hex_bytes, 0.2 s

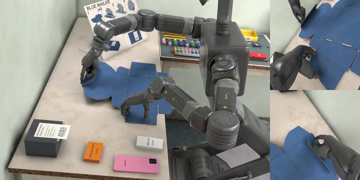R -111 802 1311, 32 94 8, -91 33 -25, 0, tips 33 79 93, 28 116 119, 6 40 64, -10 38 59, -22 38 55. L 82 857 1115, -1 100 0, 87 1 -50, 67, tips 15 -5 124, 21 -88 125, 4 -88 125, -13 -89 122, -28 -91 109. Base. Camera 1694, 5 55 83, 100 -9 0

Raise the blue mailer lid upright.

7D17437037F67C767AFFF8008008008007EF8018008008008008008008008008008008008008008008004A38008008008008008008087F3800800800800800800800800800800
